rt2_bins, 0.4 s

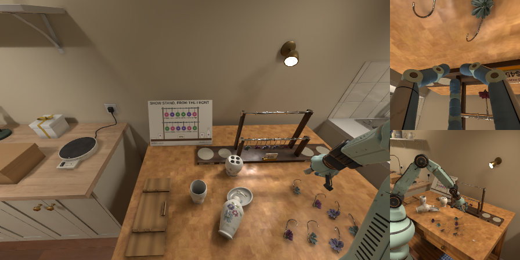R 455 -369 114, 39 -25 -89, 75 64 15, 20, tips 0 -18 147, 16 9 146, -16 9 147. Base. Camera 55 207 684, 79 -3 -61, -4 -100 0

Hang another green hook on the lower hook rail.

0 120 127 116 183 131 132 219 128 128 128 128 128 128 128 128 128 128 128 128
